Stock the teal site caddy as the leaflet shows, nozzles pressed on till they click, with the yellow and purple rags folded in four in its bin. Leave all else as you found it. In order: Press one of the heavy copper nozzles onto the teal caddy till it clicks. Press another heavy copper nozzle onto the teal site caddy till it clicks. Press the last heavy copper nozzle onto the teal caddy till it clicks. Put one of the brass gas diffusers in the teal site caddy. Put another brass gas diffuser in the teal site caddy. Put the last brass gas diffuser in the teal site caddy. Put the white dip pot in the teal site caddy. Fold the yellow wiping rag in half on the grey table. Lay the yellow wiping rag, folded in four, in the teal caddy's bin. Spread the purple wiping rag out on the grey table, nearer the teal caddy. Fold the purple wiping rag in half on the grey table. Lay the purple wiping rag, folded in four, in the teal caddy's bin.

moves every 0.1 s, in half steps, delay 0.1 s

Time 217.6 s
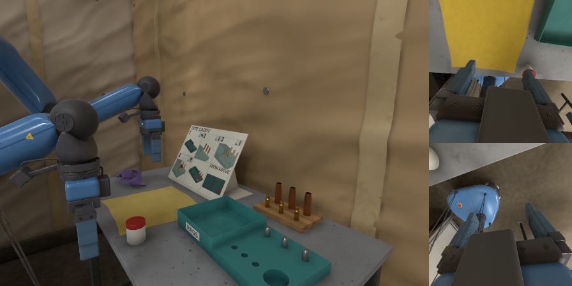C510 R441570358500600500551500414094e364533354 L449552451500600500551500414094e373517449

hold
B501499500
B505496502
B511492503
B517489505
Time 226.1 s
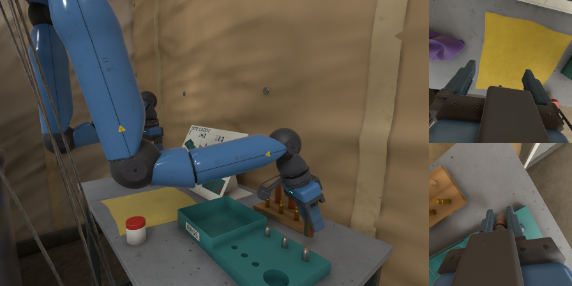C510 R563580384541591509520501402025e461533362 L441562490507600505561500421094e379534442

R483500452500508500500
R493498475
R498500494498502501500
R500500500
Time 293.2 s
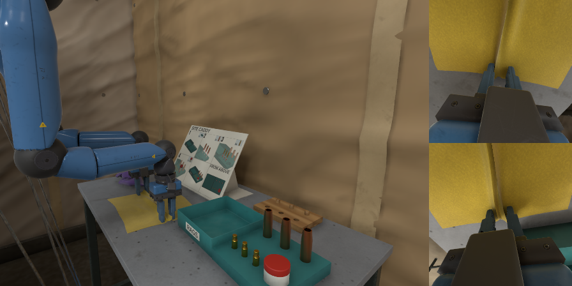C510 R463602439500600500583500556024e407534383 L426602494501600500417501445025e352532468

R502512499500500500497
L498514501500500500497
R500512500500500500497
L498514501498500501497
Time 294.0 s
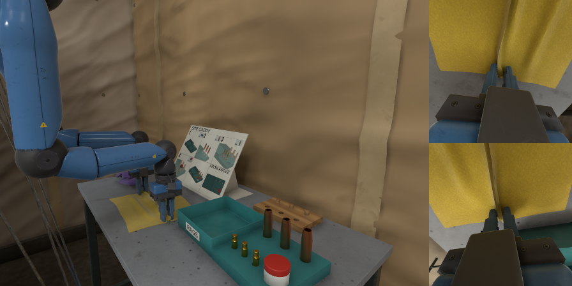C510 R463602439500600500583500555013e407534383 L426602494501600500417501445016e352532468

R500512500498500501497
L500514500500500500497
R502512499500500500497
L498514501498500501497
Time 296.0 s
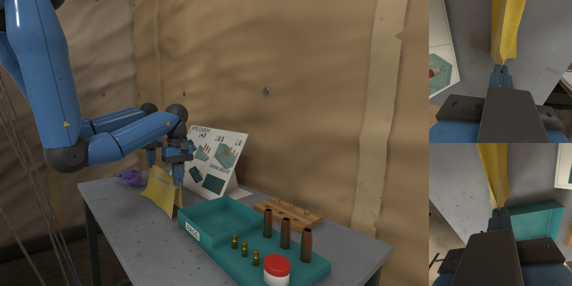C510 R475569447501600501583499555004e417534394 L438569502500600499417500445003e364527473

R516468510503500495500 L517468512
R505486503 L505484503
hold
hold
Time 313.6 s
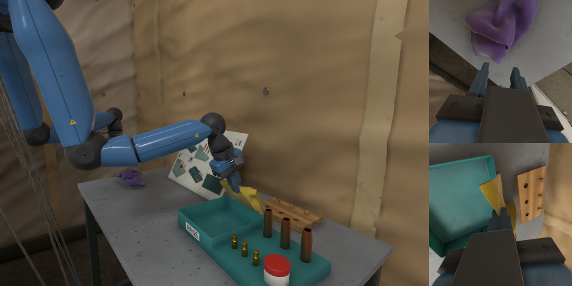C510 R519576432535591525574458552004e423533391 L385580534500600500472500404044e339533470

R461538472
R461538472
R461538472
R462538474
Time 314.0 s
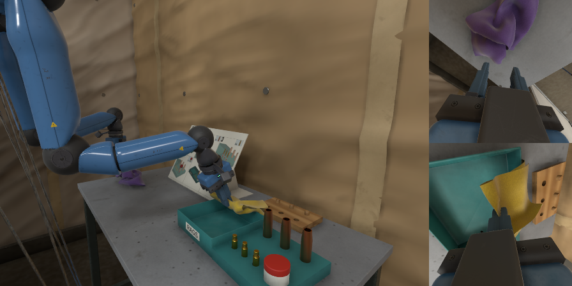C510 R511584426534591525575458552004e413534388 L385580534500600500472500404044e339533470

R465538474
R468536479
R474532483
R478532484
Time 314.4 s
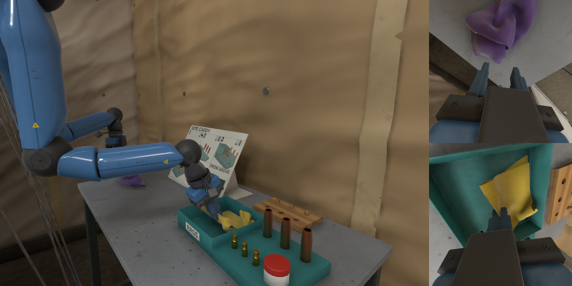C510 R503593421535591525575458552004e405534386 L385580534500600500472500404044e339533470

R482528486
R488516491
hold
hold
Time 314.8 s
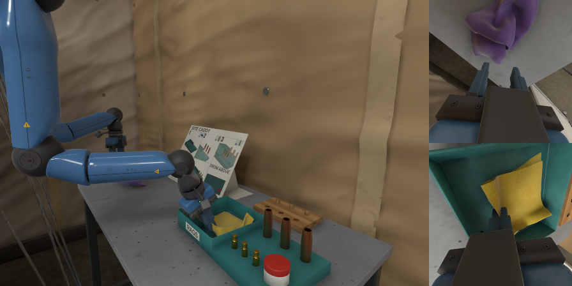C510 R500597419535591525574458551004e403534385 L385580534500600500472500404044e339533470

R500500500
R500500500500500500522
hold
hold
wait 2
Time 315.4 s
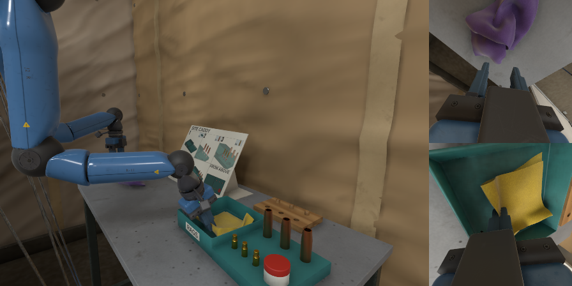C510 R500597419535591525575458551012e403534385 L385580534500600500472500404044e339533470

hold
hold
hold
R489480493
R480458488
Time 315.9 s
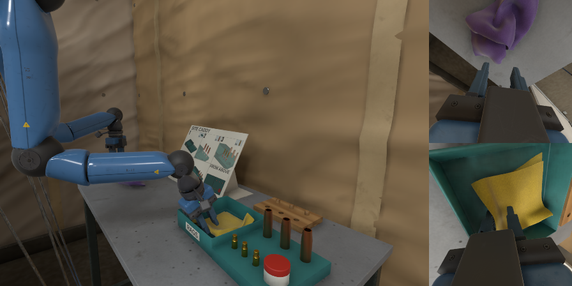C510 R500597419535591524575458552026e402534385 L385580534500600500472500404044e339533470

R478440484
R478426484
R487420490
R496422498
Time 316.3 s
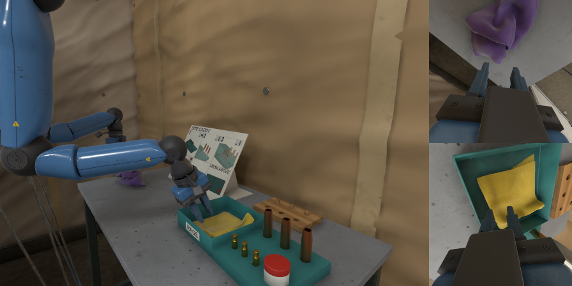C510 R495580415535590525574457551026e396533384 L385580534500600500472500404044e339533470

R500436500
R501456502
R503478500
R500492500
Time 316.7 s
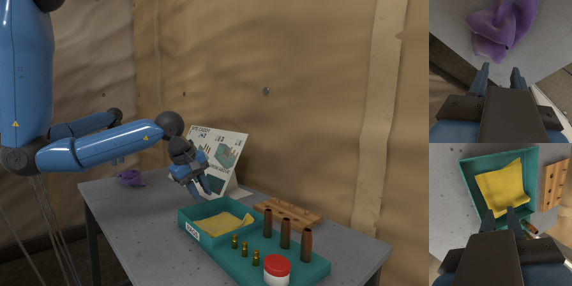C510 R495570415535591524575458551026e398533384 L385580534500600500472500404044e339533470

hold
hold
R519510505495500507494
R541518511491500512500
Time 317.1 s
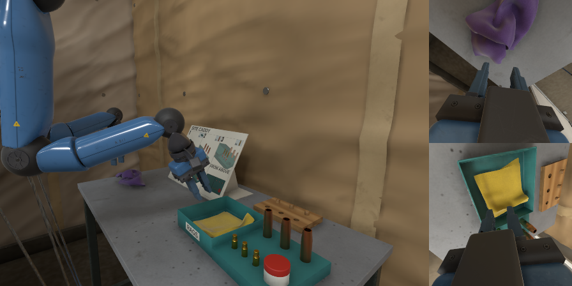C510 R495570415534591524575458552026e401534385 L385580534500600500472500404044e339533470

R558526516488500517500
R568532518484502522500
R572532520483500524500
R572532520483500524500
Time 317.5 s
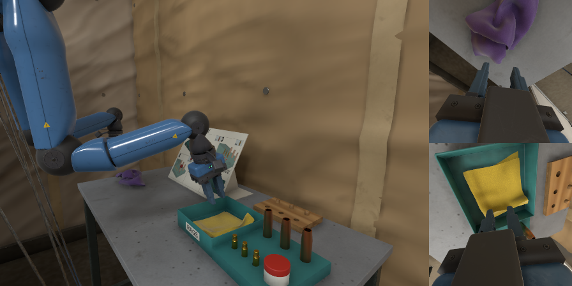C510 R511578420518598513580478555022e424533391 L385580534500600500472500404044e339533470

R570530519484500522500
R565526518485500520500
R551520513487500515500
R535516508491500512500
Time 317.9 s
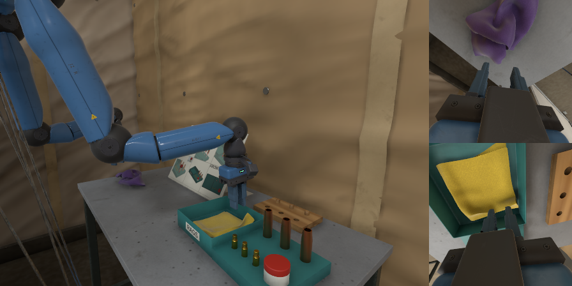C510 R524583423504600502582496557020e447526399 L385580534500600500472500404044e339533470

R518526504
R506538501
R499542498
R500540500
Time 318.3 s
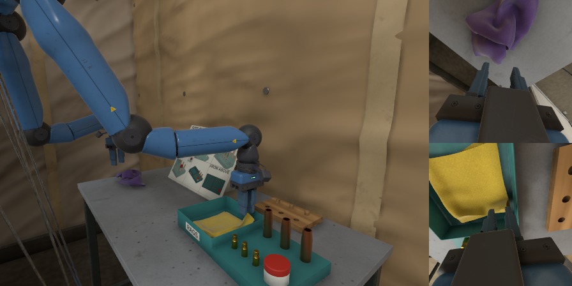C510 R527590424500600500582500557020e451523400 L385580534500600500472500404044e339533470

R500534500
R500518500
R500478500
R498440501
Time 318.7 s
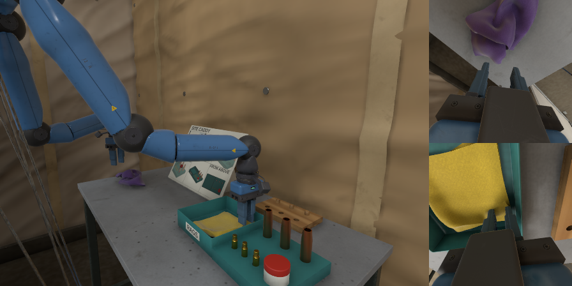C510 R527594424500600500582500557020e452523400 L385580534500600500472500404044e339533470

R497420500
R497420500
R500436500
R500456500
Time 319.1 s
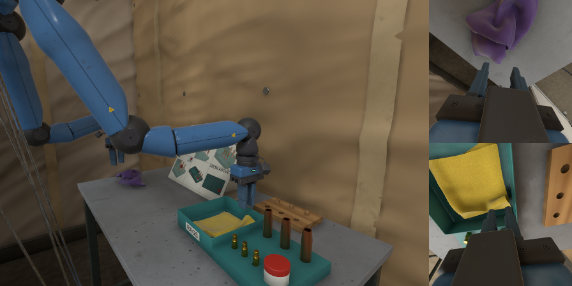C510 R527579424501600500582499557020e451524400 L385580534500600500472500404044e339533470

R500476500
hold
hold
hold
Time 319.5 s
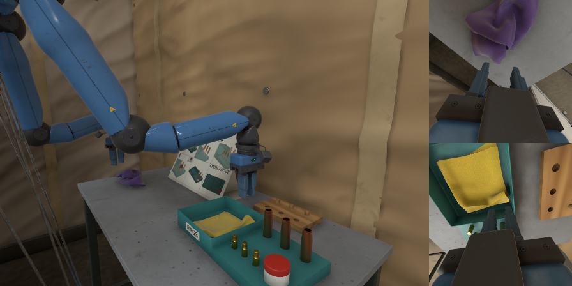C510 R527575424500600500582500557020e451524400 L385580534500600500472500404044e339533470

R478500517500498500524
R454502539
R435506556500496500500
R423506568500494500500
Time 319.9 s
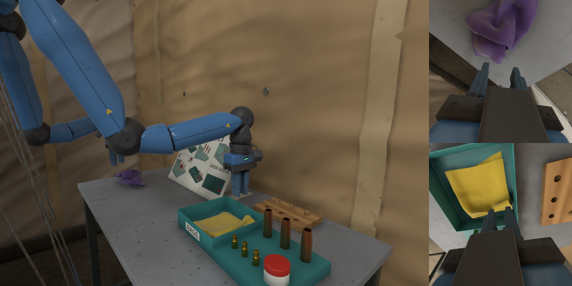C510 R518575431500600500581500558024e445526401 L385580534500600500472500404044e339533470

R417504570500494500500
R419504568500494500500
R419506568501494502500
R419508568501494502500
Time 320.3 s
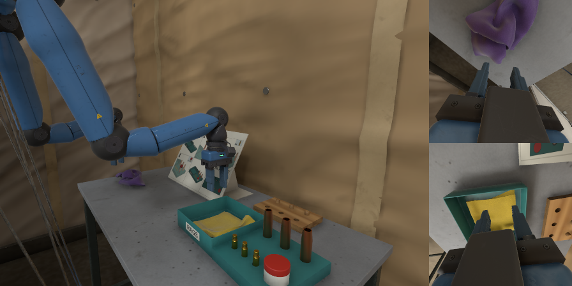C510 R500577447500600500578500562044e434529403 L385580534500600500472500404044e339533470

R420506570500492500500
R419506571500492500500
R417504570501494502500
R417506570501494502500
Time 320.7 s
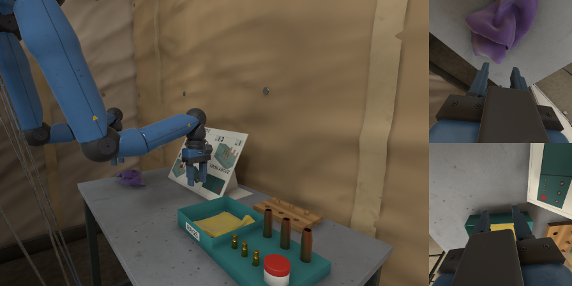C510 R482578463501600499575500566044e428531405 L385580534500600500472500404044e339533470

R420506570501494502500
R420506570501494502500
R420504570501494502500
R417504570501494502500
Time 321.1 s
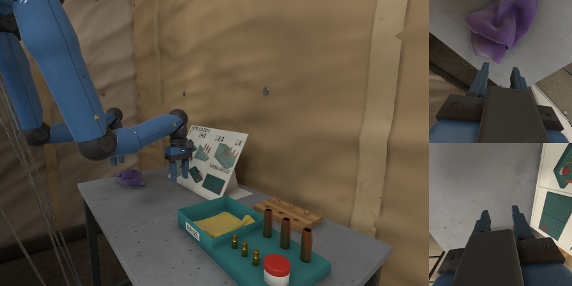C510 R464579478500600500572500570044e424530410 L385580534500600500472500404044e339533470

R417506570500494500500
R420504570500494500500
R420504570501492502500
R419504571501492502500
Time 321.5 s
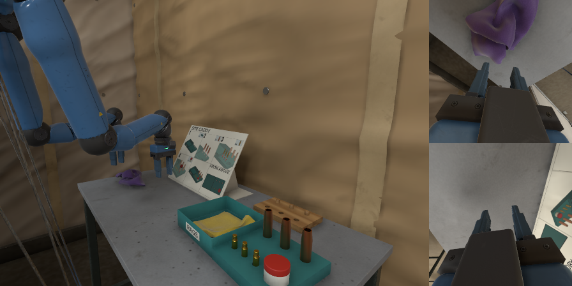C510 R444581496501600499568500574044e421528419 L385580534500600500472500404044e339533470

R419506571501494502500
R419504568501494502500
R421504567501494502500
R424504565501494502500
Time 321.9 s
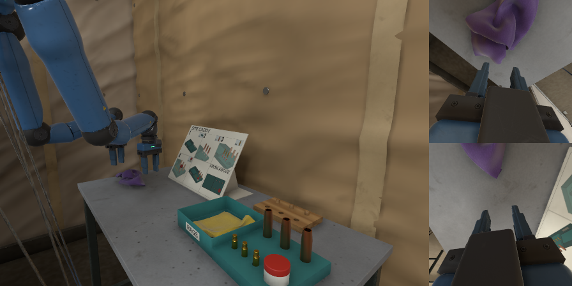C510 R428582509500600499564500576044e417523431 L385580534500600500472500404044e339533470

R438502554
R457502539502496499500
R478500520
R494498505501500502500
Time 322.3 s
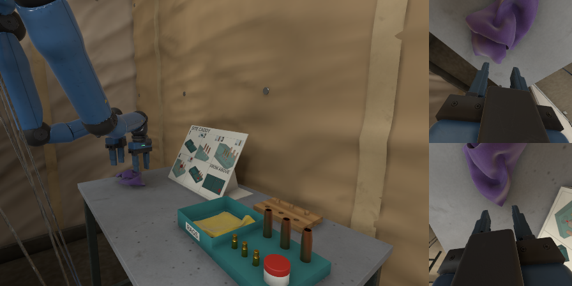C510 R418583519501600500562500578044e413518439 L385580534500600500472500404044e339533470

hold
hold
R502522499500500500503 L497522500500498500500
R503544498 L496546501
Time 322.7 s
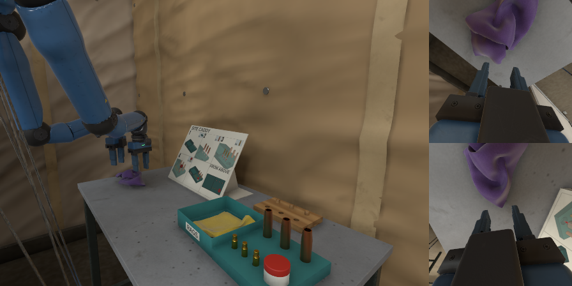C510 R418586518500600500563500578044e413518439 L385583534500600500473500404044e338533470

R503554498 L496558501
R503554498500498500500 L497560500500498500500
R502546499 L497552500
R502534499 L499538498
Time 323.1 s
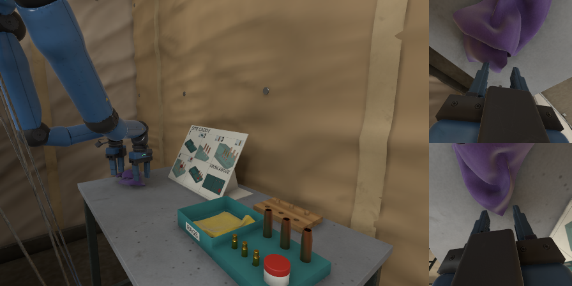C510 R419596518500600499562500578047e414516441 L384594534500600500474500403044e338533470

R500530497 L500532500
R499528498 L499528498
R498516501 L500516500
R500504500500500500497 L500504500500500500497
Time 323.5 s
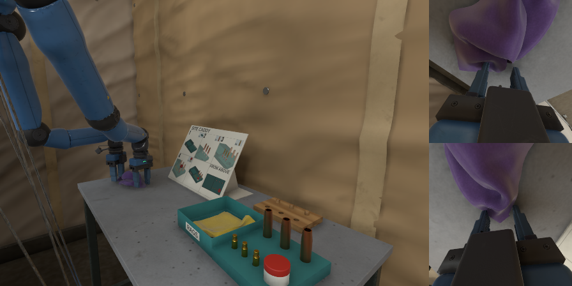C510 R419602518500600500562500579047e414515443 L384600534500600500474500403044e338533470

R502500499500500500509 L500500500500500500497
hold
hold
hold
hold
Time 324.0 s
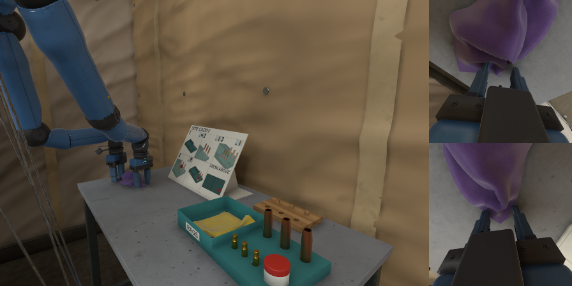C510 R419602518500600500562500579046e414515443 L384600534500600500474500403044e338533470

hold
hold
hold
hold
R500500500500500500497 L500500500500500500497
